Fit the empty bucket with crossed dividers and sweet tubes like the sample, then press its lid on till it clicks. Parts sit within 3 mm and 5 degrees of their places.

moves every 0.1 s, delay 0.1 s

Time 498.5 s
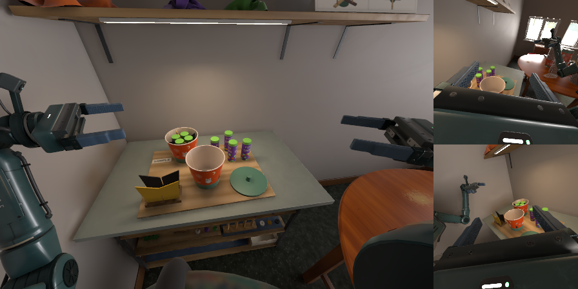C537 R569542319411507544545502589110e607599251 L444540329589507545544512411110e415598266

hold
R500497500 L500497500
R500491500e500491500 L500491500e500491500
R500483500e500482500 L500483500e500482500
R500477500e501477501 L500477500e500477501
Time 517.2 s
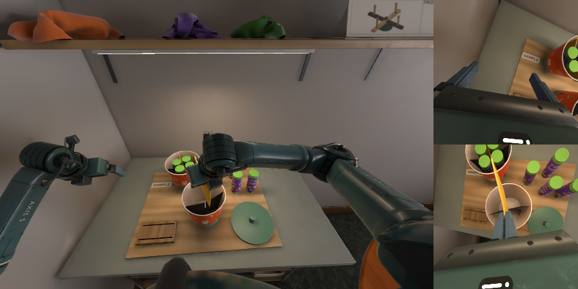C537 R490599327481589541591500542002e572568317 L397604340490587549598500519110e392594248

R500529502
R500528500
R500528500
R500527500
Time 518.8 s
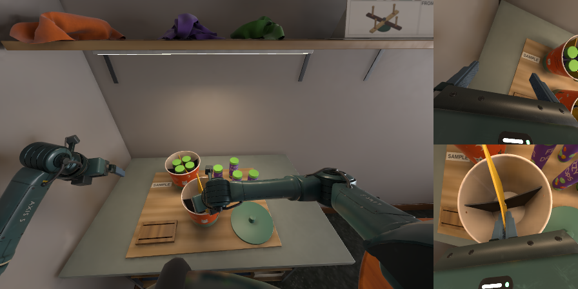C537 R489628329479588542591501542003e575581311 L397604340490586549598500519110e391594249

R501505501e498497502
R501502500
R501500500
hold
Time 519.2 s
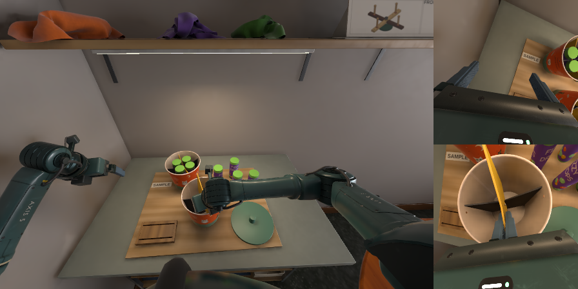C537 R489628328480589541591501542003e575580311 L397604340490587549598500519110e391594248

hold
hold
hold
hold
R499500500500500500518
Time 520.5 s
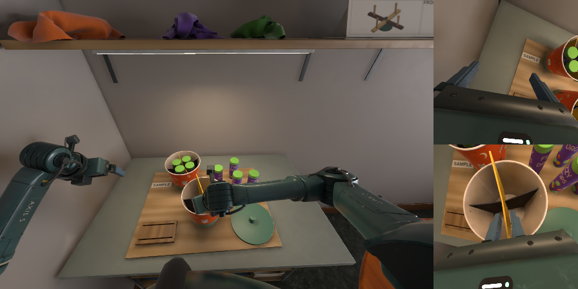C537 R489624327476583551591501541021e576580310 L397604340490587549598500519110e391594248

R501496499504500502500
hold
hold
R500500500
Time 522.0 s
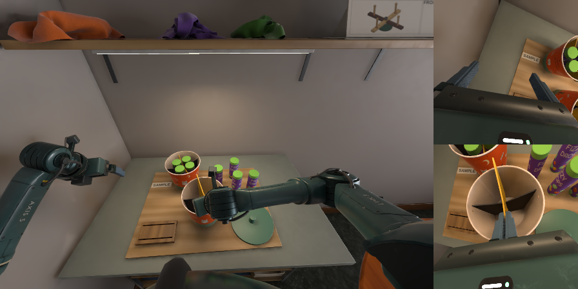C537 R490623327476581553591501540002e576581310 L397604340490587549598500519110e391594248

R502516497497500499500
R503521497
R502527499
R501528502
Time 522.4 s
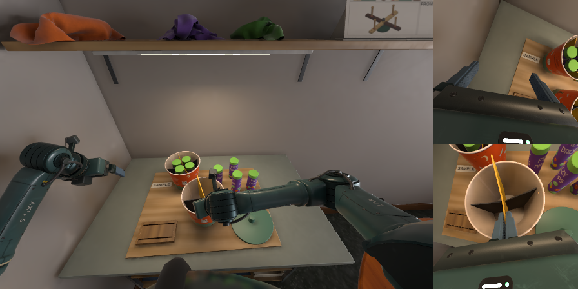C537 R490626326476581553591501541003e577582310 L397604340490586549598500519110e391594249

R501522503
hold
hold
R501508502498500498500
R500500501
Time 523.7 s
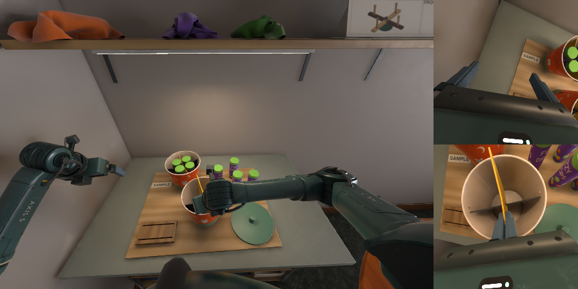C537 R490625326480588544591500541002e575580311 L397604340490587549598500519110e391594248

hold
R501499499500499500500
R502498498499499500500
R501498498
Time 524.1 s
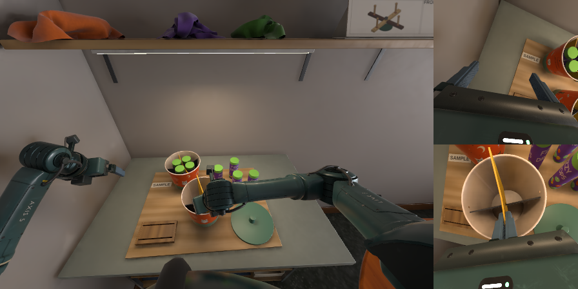C537 R490625325480588543591500542002e575579311 L397604340490587549598500519110e391594248

R501499499
hold
R500501500
hold
hold
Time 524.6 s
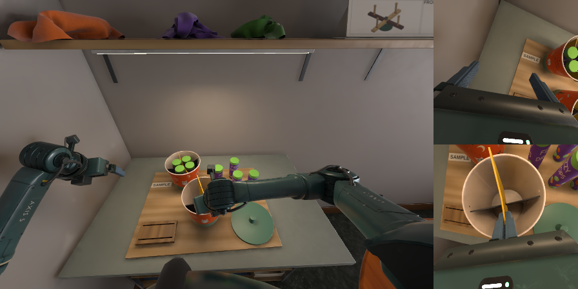C537 R491624325480588543591501542002e576579311 L397604340490587549598500519110e391594248

hold
R500500499
R501499498
R501500499
hold
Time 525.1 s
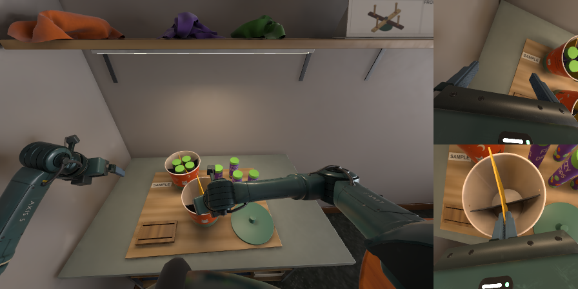C537 R491624324480588543591501542002e576579311 L397604340490587549598500519110e391594248

R499505502
R499508503
R499510502
R499511501
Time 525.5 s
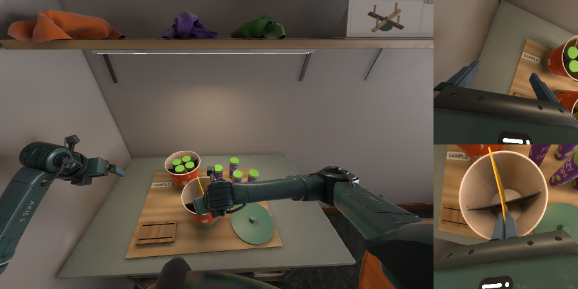C537 R491627325480588543591501542002e576580310 L397604340490587549598500519110e391594248

R499512501
R500512501
R500511500
R500509500
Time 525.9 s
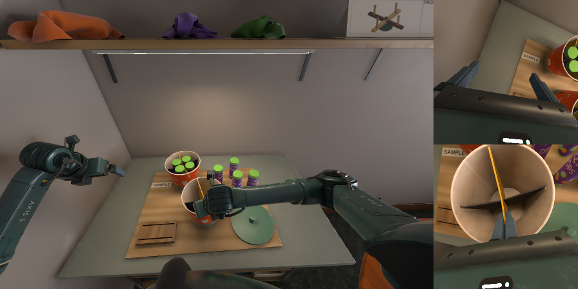C537 R490632326480588543591501542002e576582309 L397604340490587549598500519110e391594248

R500506500
hold
hold
hold
R500499500500500500514 L500500500500500500460
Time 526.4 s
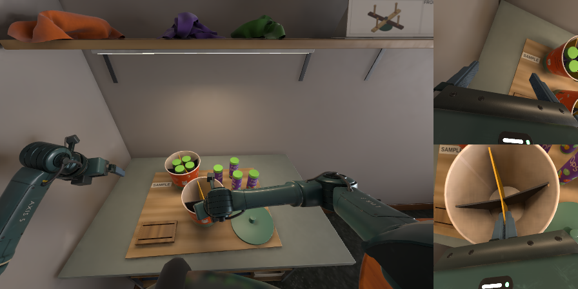C537 R490634326480588543591501542002e576583309 L397604340490587549598500519110e391594248

L500500500500500500460
R500500500 L500500500500500500462
hold
hold
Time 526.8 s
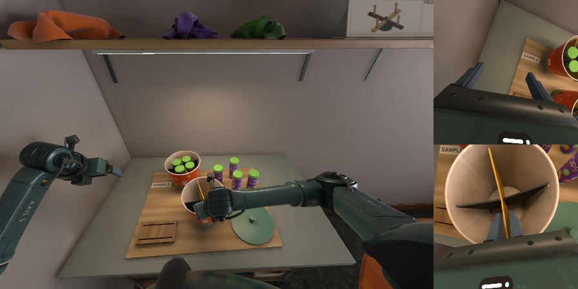C537 R490634326480588543591501542016e576583309 L397604340490587549598500519083e391594248

hold
hold
hold
R500493500 L507501501500501500500
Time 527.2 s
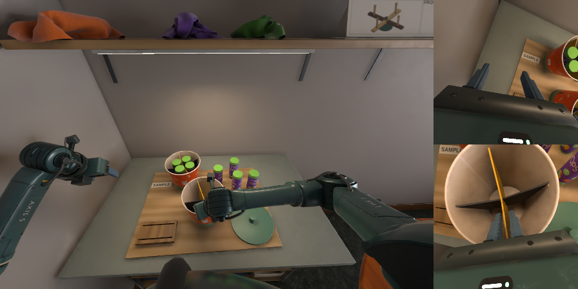C537 R490634326480588543591501542016e576583309 L397604340490587549598500519068e391594248

R500481500 L520502504500504500500
R500470500 L535503507500507500500e502497508
R500462500 L547504509500509500500e505498512
R501459501 L553505509501510500500
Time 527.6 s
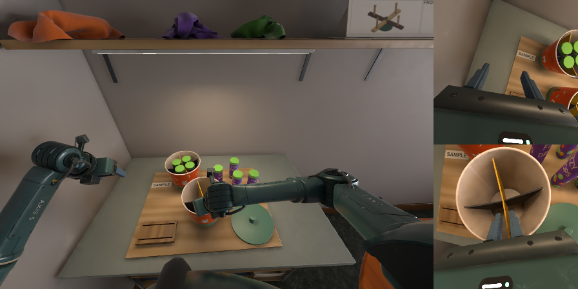C537 R490624326480588543591501542016e576579311 L408605342494587550599501511068e393593252

R503458502 L556505510501511499500
R513465509500501499500 L557505510500512500500
R528480519500503499500e526481499 L556505510500511500500
R540491526500505500500 L557505510501511500500
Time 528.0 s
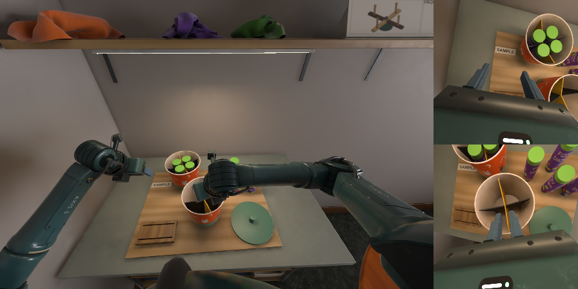C537 R494608328481588543591500541016e581571313 L432608346502586550600500495068e403595261

R544496528500506501500 L557505510501511500500
R544497528500506500500 L556505510500511499500e521495521
R544497529501506500500 L555505510500511499500e521493521
R544498529501506500500 L555505510501511500500
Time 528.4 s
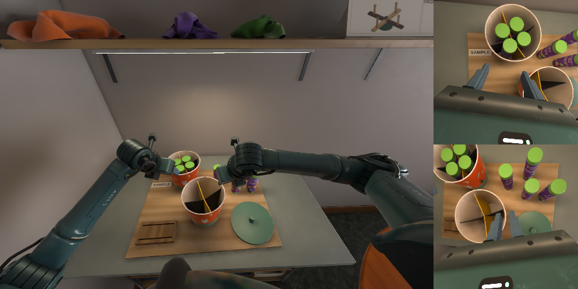C537 R513606340484588545594500533016e597565306 L457610351511586550598500479068e412594270

R545498529501506500500 L557505509501512500500
R545497529500506500500 L556504509500511500500
R545497529500506500500 L555504510500511499500
R544497529501506500500 L556505509501511499500
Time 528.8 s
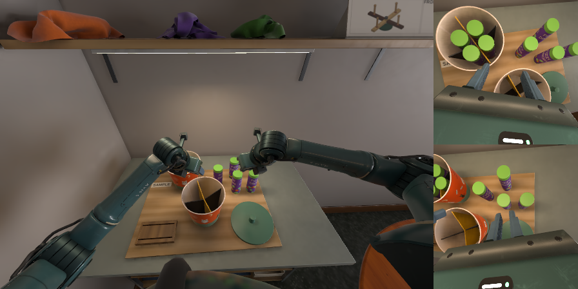C537 R532605353488588547597500524016e609560298 L481612355519586548593500463068e426591278

R544497529501506500500 L556505509501511500500e531486517
R545497528501506500500 L556505509501511500500e533482518
R544498528501506500500 L555505509500511500500e533479516
R539498526501505500500 L550504508500510499500e529476516
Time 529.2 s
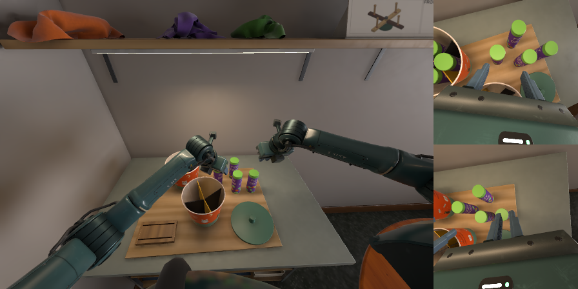C537 R552604366492587549599500515016e615557292 L505615360526586544585501448068e441584285

R531498521500504500500 L540503507500508499500e523477512
R521500513500503500500 L525504504500505499500e516485507
R509503505 L510505502e507496501
R502505501 L502505501501501500500
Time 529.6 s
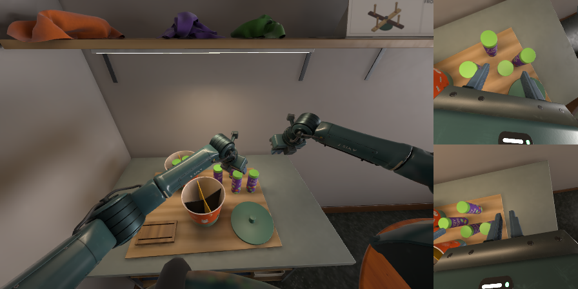C537 R563604373494587549600501510016e616556290 L520616362531585542580500440068e448577288

R499504500 L499504501
R499503500
hold
hold
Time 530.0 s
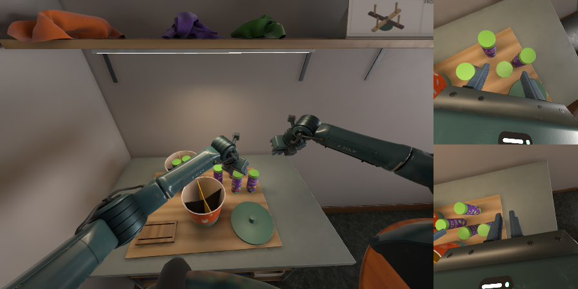C537 R563605374495587549600501510016e616556290 L520618362531585542579501439068e448578288

hold
hold
L501512502
L502523504
L502527504e507503498
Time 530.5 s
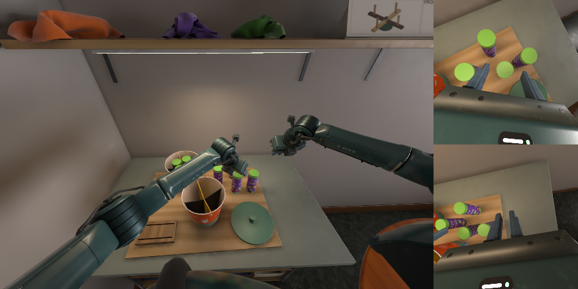C537 R563605374495587549600500510016e616556291 L520623363531585542579501439068e450579288

L502522503e503499500
L500513501e501499501
L500505500
hold
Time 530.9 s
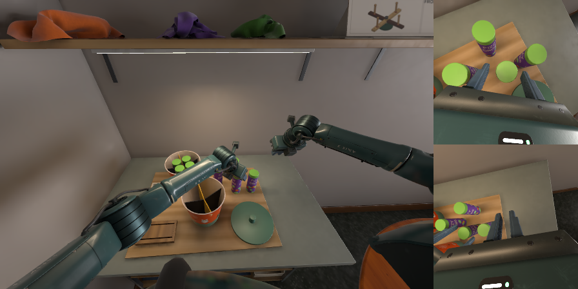C537 R563605374495587549600500510016e616556290 L521629364531585542579501439068e451579288

hold
L500500500500500500472
hold
hold
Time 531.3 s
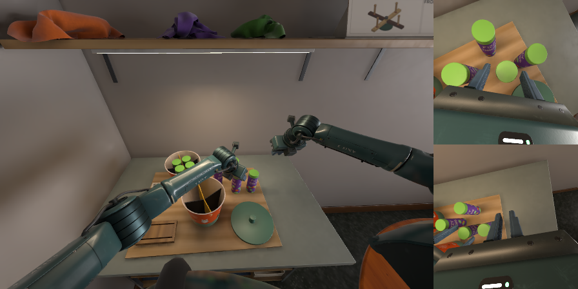C537 R563605374495587549600500510016e616556291 L521629364531585542579501439060e451579287

hold
hold
hold
L499497500
L499486500500500500496
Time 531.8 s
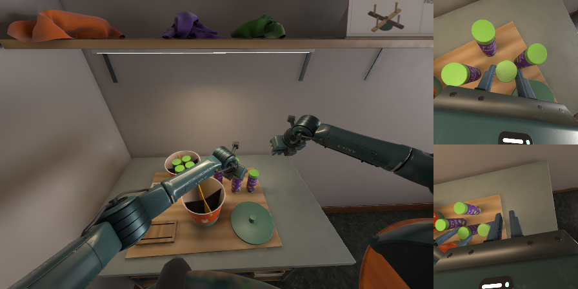C537 R563605374495587549600500510016e616556290 L521629364531585542579501439043e451579288

L500472501
L500458500
L499449498500501500500
L495447494500502500500
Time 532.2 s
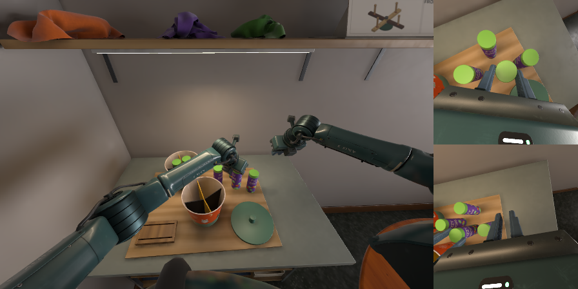C537 R563605374495587549600501510016e616556290 L520615364531585542579501439043e448573291

L490449489500503499500
L484454481
L478461474499502500500
L472472466499503500500
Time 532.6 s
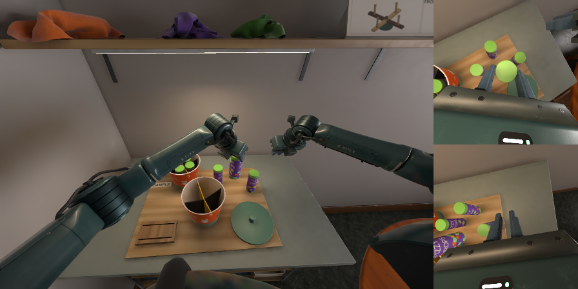C537 R563605374495587549600501510016e616556290 L515594358534585541577500437043e437567293

L468482462
L466492460500502500500e461514487
L466499460
L471503465499502500500
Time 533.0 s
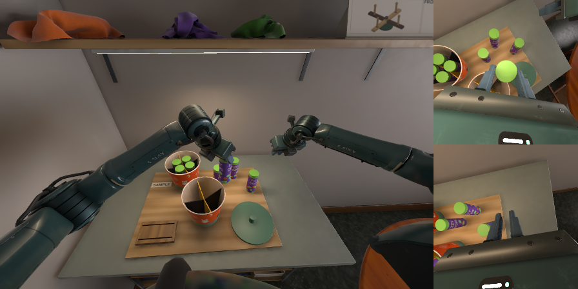C537 R563605374495587549599501510016e616556290 L502586341535585540575500434043e420572288

L478504473
L488506485
L496507495
L500506500
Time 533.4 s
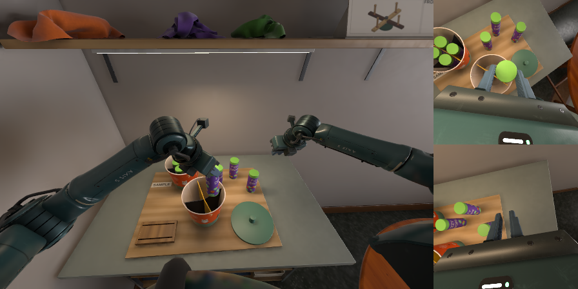C537 R563605374495587549600500510016e616556291 L494588332536585539574500433043e413575284

hold
L500502500
hold
L500500500
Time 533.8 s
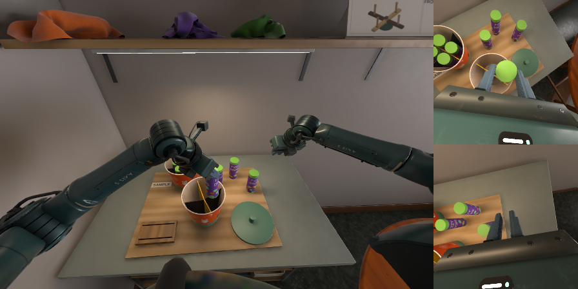C537 R563605374495587549600500510016e616556290 L494589332536585539574500433043e413575283

hold
L500501500
L501512499500500501500
L501526499
L501539499
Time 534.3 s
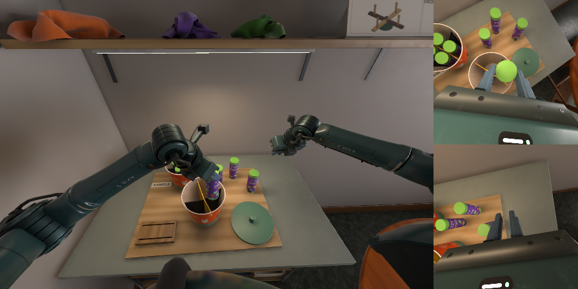C537 R563605374495587549600501510016e616556291 L494595332535585539574500433043e413578282

L500547499500501500500
L499549500
L498546500
L498540500
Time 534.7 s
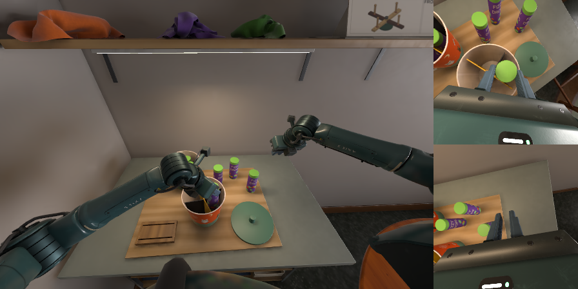C537 R563605374495587549600501510016e616556290 L494616331535586538573500432043e411586275

L499531500
L500523500
L500515499
L500507499
